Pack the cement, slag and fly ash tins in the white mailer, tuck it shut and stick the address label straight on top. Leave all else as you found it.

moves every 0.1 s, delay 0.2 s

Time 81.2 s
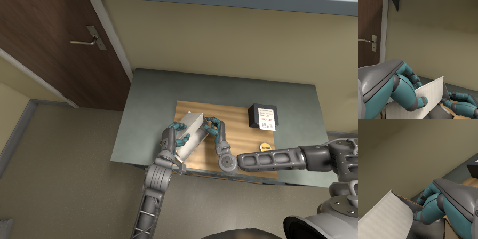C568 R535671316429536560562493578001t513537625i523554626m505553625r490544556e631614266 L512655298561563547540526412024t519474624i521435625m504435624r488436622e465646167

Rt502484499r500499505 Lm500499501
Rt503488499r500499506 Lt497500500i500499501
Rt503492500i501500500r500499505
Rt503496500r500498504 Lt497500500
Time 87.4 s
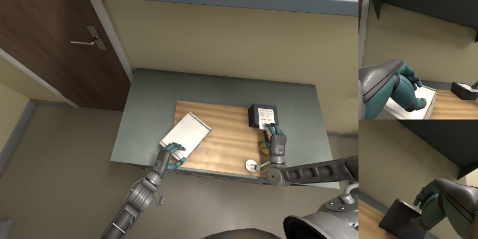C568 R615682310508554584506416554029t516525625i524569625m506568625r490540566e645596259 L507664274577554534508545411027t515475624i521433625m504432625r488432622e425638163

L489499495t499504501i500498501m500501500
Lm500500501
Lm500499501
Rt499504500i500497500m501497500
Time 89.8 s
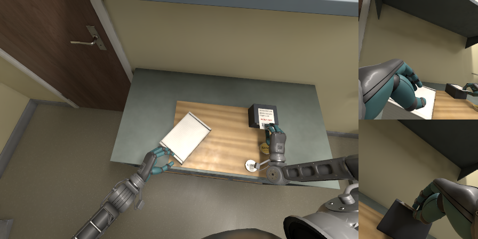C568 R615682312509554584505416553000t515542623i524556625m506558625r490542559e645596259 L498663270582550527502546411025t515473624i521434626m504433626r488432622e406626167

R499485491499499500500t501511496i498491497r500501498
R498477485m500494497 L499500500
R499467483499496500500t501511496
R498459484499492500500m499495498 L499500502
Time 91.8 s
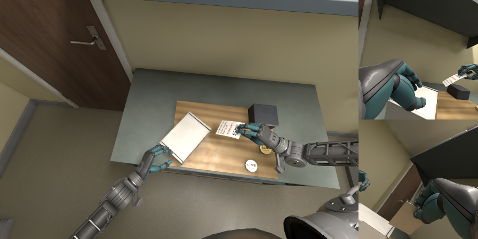C568 R569653298425551543456414526000t515543623i523553625m506554624r490543556e650570261 L496663272582550528503546411025t515473624i521434626m504433626r488432622e405626168

R464499503502480502500 L499500501
R452499505502474502500
R451499505502472501500
R453498504502472501500 L499500501
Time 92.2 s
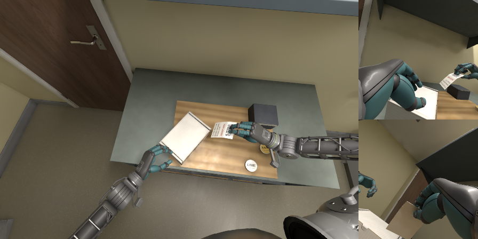C568 R558653298417548529454412516000t515543623i523553625m506554624r490543556e649574262 L496663272582550528503546411025t515473624i521434626m504433626r488432622e405626168

R456498506502472500500t499511496e481535519
R458498506502472499500e475534525 L498500501
R461498506502472498500e470532528 L498500501
R464500505501472498500e465529530 L499500501500499500500
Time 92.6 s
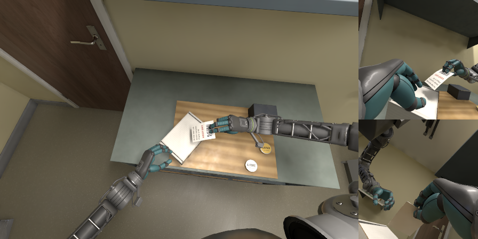C568 R538652299412547494453412493000t514543623i523553625m506554624r490543556e644589267 L496663272582550528503546411025t515473624i521434626m504433626r488432622e405626169

R467501506501472497500 L499500501
R470503505501472496500 L499500501
R473505505501472495500
R478512504501476496500 L499501501
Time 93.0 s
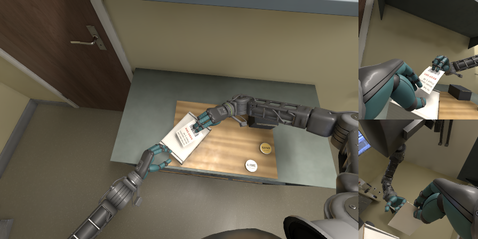C568 R523652300424550460458414472000t514543623i523553625m506554624r490543556e628602280 L495663273582550529504546411025t515473624i521434626m504433626r488432622e405626168

R486520503500482497500 L499501501
R497524505500490498500 L499500501
R506524510
R509518510 L505502506501495500500
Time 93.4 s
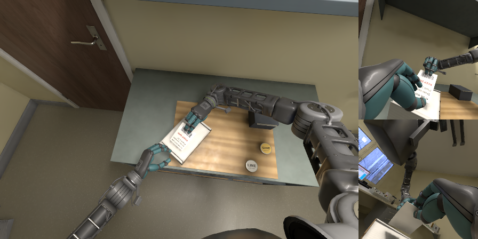C568 R516659301443554438465416459000t514543623i523553625m506554624r490543556e607609291 L495663273582550529504546411025t515473624i521434626m504433626r488432622e405626169

R506510506500500500500 L511504513501489500500
R504506503 L516506516501486499500
R503505503 L515505518501485500500
R502505503 L514506518501486500500
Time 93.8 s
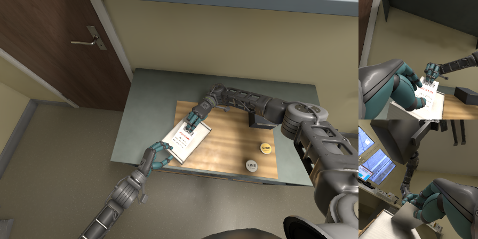C568 R519666304444554438465416458000t514543623i523553625m506554624r490543556e600612292 L497664278579549538513546412025t515473624i521434626m504433626r488432622e413631166

R502505502 L514507518500487500500
R502505502 L514509517500491500500
R503504503 L514510516
R502504503 L511510514500498500500
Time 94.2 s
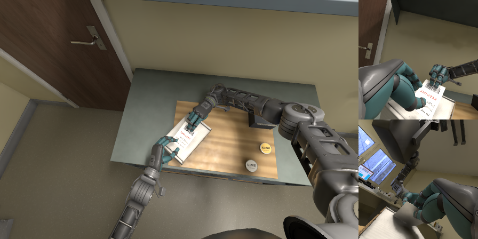C568 R520668305444554438465416458000t514543623i523553625m506554624r490543556e599613292 L503667286570548553530547417025t515473624i521434626m504433626r488432622e439642159

R501503502 L509508511
L507505506
R500501500
hold
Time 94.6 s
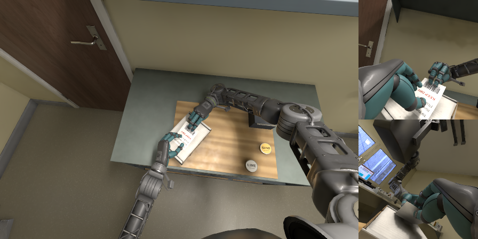C568 R521669306444554438465416458000t514543623i523553625m506554624r490543556e597614292 L508671292569548555532547418025t515473624i521434626m504433626r488432622e449645163

L499500500
hold
R500500500499501499500 L501500500
R499500501499502498500 L501500499
R499501501499502499500 L501503498
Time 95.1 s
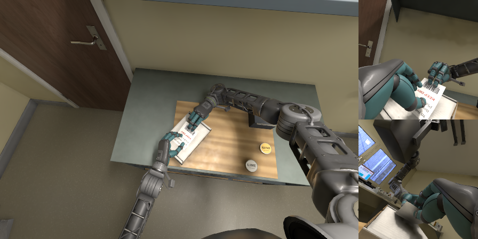C568 R520669306444554438465416458000t514543623i523553625m506554624r490543556e597614292 L508671292568548555532547418025t515473624i521434626m504433626r488432622e450645164

R500502501499502499500 L501508498
R500504500 L500511499
R500505500 L500512500
L500509501
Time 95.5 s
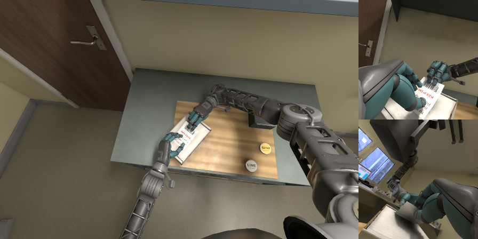C568 R520670307443554438462416461000t514543623i523553625m506554624r490543556e598614292 L508672292568548554532547418025t515473624i521434626m504433626r488432622e450645163

R500501500
Lr499500500
L500503500500500500500
hold
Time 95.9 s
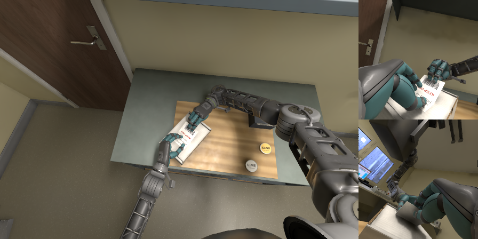C568 R520671307443554439462416461000t514543623i523553625m506554624r490543556e597615292 L508675292569548555532547418024t516473624i521434626m504433626r488432621e450645164

Lt498501501
R500503500 L501497501r499501501
R501506501 L503489503t497502501
R501507501 L508486508t498501500
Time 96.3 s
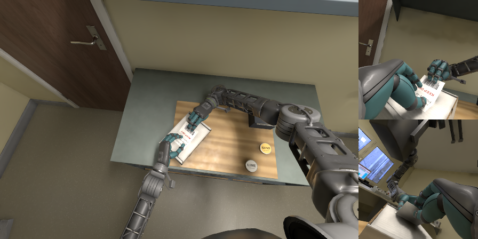C568 R520671307443555439462416461000t514543623i523553625m506554624r490543556e597615292 L508675292569547555532548418024t516472624i521434626m504433626r488432621e450645164

R502507502 L512492513500499500500t500500499
R502506501 L511499513r500500499
R501505500 L508504509
R499503500 L503508504t501500500r500499500
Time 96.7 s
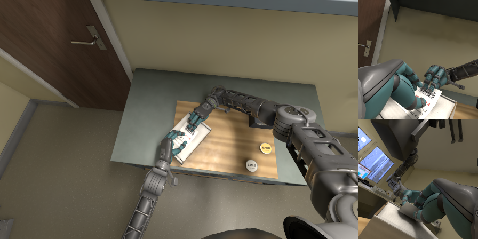C568 R521674307443554439462416461000t514543623i523553625m506554624r490543556e595616292 L511671295568548555533547418025t514474625i521434626m504433626r487433622e453646166

L501510502
L500509501
R499500500 L500507500
R500500500 L500506500
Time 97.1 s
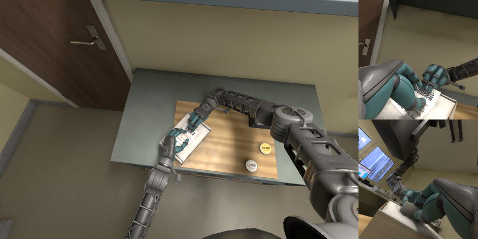C568 R521675308443554439462416461000t514543623i523553625m506554624r490543556e593617292 L513674298568548555533548418025t515473624i521434626m504433626r487433622e456647169

hold
Lr500501500
Lt498501501
Rt499510496m500495498 Lr499501500
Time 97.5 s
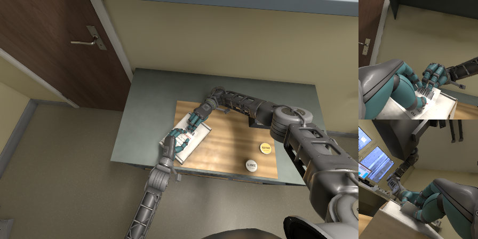C568 R521676307443555439462416461000t514543623i523553625m506554624r490543556e593617292 L514675298568547556533548419024t516472624i521434626m504433626r488432622e456647170

R500499500t499505498i499497499m500498499
R500498500t500499500i500501500m500501500 Lt497502500
R500496500t500497500i500503500m500503500 Lt496503500
R500496501t500496500i500505500m500505500 Lr499502500
R501497501t501491500i500508500m500507500r500499503 Lt496503500
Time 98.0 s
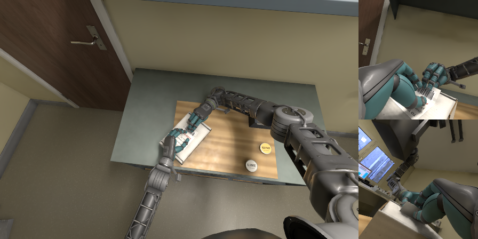C568 R521675307443554439462416461000t514541624i523554625m506555625r490543556e593617292 L514675298568547556533548419023t516472625i521434626m504433626r488432622e456647170

R501498501t501491500i500507501r500498506
Rt501492500m500504501r500497507
R501499501t502495500r500498506
R502499501 Lt495503500
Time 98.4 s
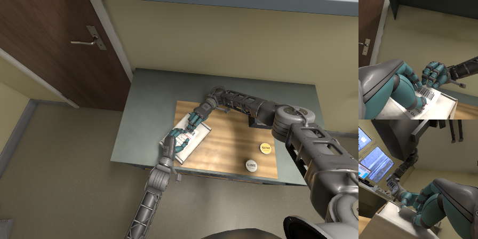C568 R521674307443554439462416461017t514530624i523562625m506562625r490541560e594616292 L514675298568547556533548419024t516473625i521434626m504433626r488433622e456647170

Rm501500500r500500502
R503500502
Rt501500500r500500501 Lr499501500
hold
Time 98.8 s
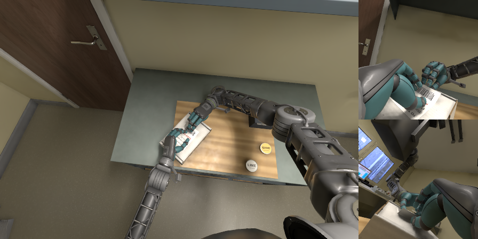C568 R521674307443554439462416461020t515528624i523563625m506563625r490540565e595616292 L514675298568547556533548419024t516473624i521434626m504433626r488433622e456647170

R502500502500500500500t501500500
Rt501501500 Lt495504500
R502500501t501501500
R503500501
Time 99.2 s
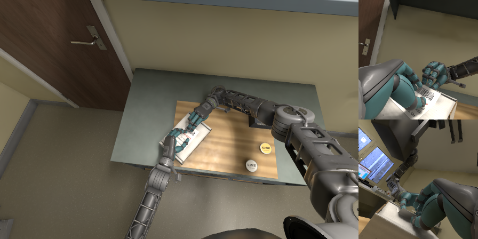C568 R521674308443554438463416461019t515528624i523563625m507563625r490540566e594616292 L514675298568547556533548419024t516473624i521434626m504433626r487433622e456647170

Rt501502500 L500505499
R502500501t501502500 Lt494504500
Rt500502500
R502500502
